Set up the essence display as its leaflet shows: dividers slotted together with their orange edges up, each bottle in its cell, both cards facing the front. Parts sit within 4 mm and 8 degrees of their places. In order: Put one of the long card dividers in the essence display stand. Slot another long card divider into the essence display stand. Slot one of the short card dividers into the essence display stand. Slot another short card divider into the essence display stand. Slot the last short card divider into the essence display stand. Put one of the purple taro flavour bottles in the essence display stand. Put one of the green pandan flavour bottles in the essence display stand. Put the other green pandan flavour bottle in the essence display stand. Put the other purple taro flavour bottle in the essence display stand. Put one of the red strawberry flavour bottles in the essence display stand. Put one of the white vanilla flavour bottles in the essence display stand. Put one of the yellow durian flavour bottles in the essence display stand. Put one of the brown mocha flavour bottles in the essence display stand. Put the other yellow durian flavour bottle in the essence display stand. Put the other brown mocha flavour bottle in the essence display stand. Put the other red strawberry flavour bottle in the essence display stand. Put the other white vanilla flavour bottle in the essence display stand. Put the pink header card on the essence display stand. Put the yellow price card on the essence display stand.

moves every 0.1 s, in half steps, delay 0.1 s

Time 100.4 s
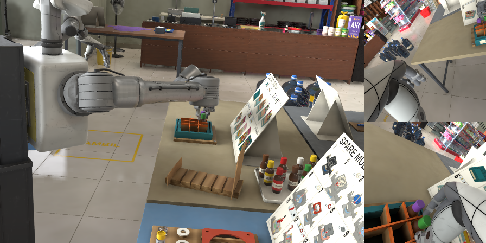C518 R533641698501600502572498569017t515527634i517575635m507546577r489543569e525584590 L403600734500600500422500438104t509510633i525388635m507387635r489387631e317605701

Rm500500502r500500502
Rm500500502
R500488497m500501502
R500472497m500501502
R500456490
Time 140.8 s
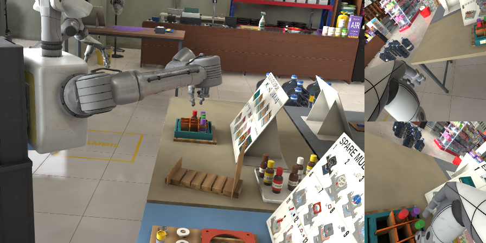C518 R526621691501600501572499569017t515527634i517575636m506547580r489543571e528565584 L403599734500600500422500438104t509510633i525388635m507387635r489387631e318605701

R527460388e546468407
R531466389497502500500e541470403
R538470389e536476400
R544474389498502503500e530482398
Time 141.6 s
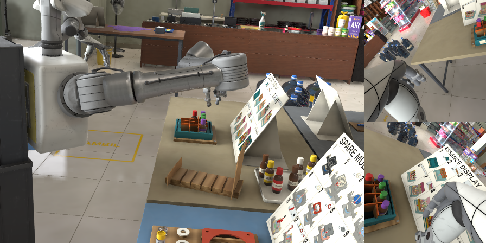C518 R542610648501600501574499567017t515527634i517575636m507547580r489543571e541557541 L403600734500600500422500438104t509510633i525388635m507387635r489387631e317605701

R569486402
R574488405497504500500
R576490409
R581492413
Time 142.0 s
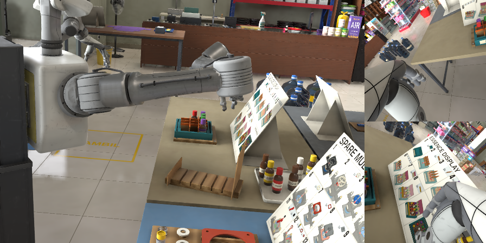C518 R557607628501600500575500566017t515527634i517575636m507547580r489543571e540555521 L403600734500600500422500438104t509510633i525388635m507387635r489387631e317605701

R586494416500502500500e486498428
R589496422e485496439
R591498426e487498451
R595500431500502500500
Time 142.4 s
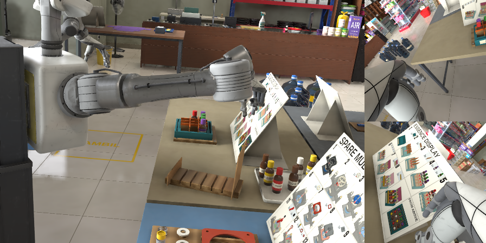C518 R575607612500600500576500565017t515527634i517575636m507547580r489543571e537555507 L403599734500600500422500438104t509510633i525388635m507387635r489387631e317605701

R599504436
R601508440
R603512444501502498500
R604516449501504498500
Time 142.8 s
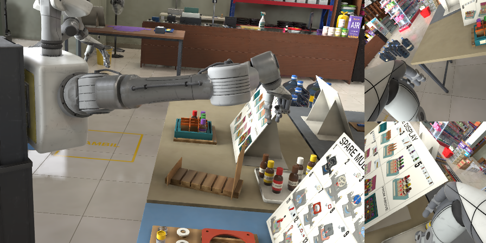C518 R595608600500600500576500565017t515527634i517575636m507547580r489543571e536557503 L403599734500600500422500438104t509510633i525388635m507387635r489387631e317605701

R604526459e511514525
R595534468e514520532
R574544477e515524533
R548554485e512532524
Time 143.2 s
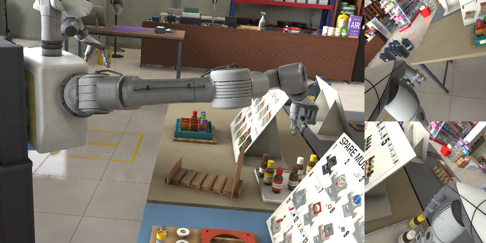C518 R615615593499600500577501564017t515527634i517575636m507547580r489543571e538561508 L403600734500600500422500438104t509510633i525388635m507387635r489387631e317605701

R522566494e511532518
R506570499e507532510
R497562500e507530508
R497548500
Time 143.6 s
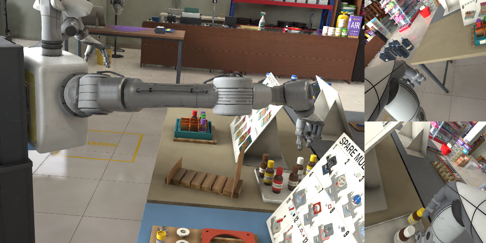C518 R618629592500600500577500564017t515527634i517575636m507547580r489543571e540567510 L403599734500600500422500438104t509510633i525388635m507387635r489387631e317605701

R498524499
hold
hold
hold
hold
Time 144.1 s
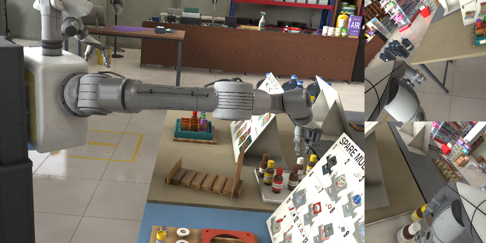C518 R618632592500600500577500564017t515527634i517575636m507547580r489543571e540568510 L403599734500600500422500438104t509510633i525388635m507387635r489387631e317605701

R497498500
hold
R497498500
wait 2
R495518496500502500500
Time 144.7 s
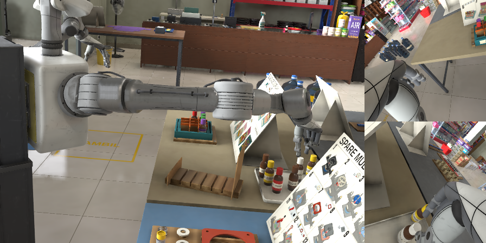C518 R618632592500600500577500564017t515527634i517575636m507547580r489543571e540568510 L403599734500600500422500438104t509510633i525388635m507387635r489387631e317605701

R492536497i500498500
R495546496t501504501i500495500
R498538499
R498524499t501504500i500495500
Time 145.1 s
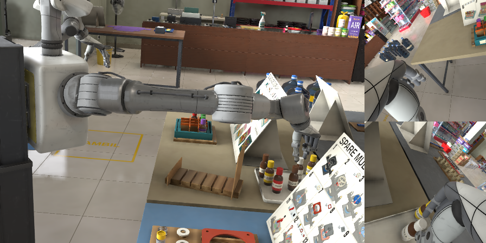C518 R617639592500600500578500563014t515529634i517572636m507547580r489543571e540572510 L403599734500600500422500438104t509510633i525388635m507387635r489387631e317605701

Rt501505500i500495500
Rt501505500i500495500
R498494499i500494500
R498478499t500502499i500496499
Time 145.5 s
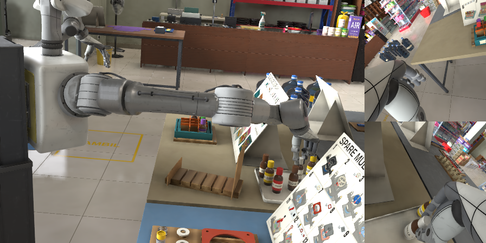C518 R617641592500600500578500563008t516533635i517568636m507547580r489543571e540572510 L403599734500600500422500438104t509510633i525388635m507387635r489387631e317605701

R500458497t500508497i501491497m500500498r500500499
R498436499t501514495i502487495m500500496r500500497
R496426499t501516495i502487495
R479426502t501515496i502486496m500500497r500500497e495462496
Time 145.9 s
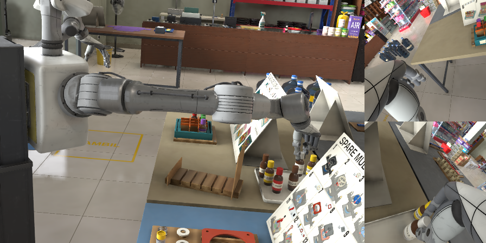C518 R617632592500600500578500563006t516534634i517566635m507547577r489543569e539568509 L403599734500600500422500438104t509510633i525388635m507387635r489387631e317605701

R456432505t501515496m500500497r500500497
R428442514t501515496m500500497r500500497
R409450520499498502500t501514496i502486495m500500497r500500497
R397460529t501514496m500500497r500501497
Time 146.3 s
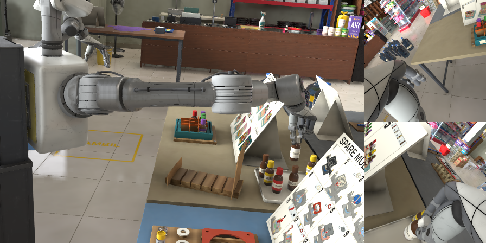C518 R607620594501600500578499563006t516534634i517566636m507547574r489543565e537561503 L403599734500600500422500438104t509510633i525388635m507387635r489387631e317605701

R396466538t501514496m500500497r500501497
R395474545499498502500t501514495m500500497r500501497
R397478549t501515495m500500497r500501498e502486514
R398480552t501515495m500501497e505486524
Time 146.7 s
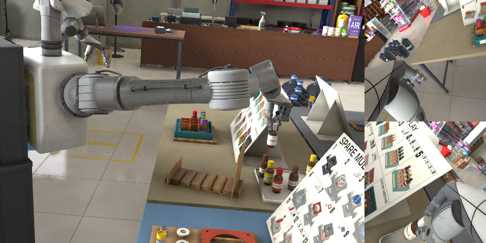C518 R586613603501600500577500564006t516534634i517566635m507548570r489545562e536558502 L403599734500600500422500438104t509510633i525388635m507387635r489387631e317605701

R399482557500498503500t501514496r500502499e510492537
R404486564t501514496e513494547
R408488569499496502500t501514496e515494561
R413490572500496500500t501514496e515496571
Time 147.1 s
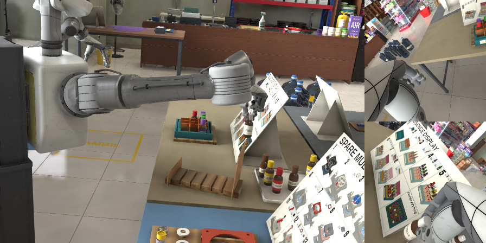C518 R566610615500600500576500564007t516534634i517566635m507548568r489547560e538556510 L403599734500600500422500438104t509510633i525388635m507387635r489387631e317605701

R415492576t501515496e515498578
R420494580502498501500t501515496e512500588
R424496583t501515496e509500596
R430498590499496502500t501515496
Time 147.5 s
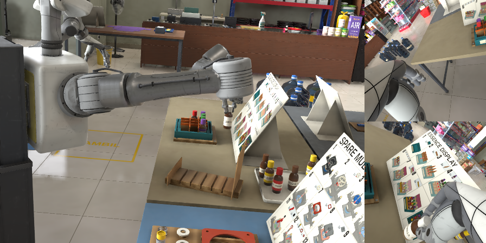C518 R549609632500600500575500566007t516534634i517566635m507548568r489547560e541555527 L403600734499600500422500438104t509510633i525388635m507387635r489387631e317605701

R433500592t500514495
R439502594t500514495
R445504596503498500500t500514495
R450506600t500514496e481506607
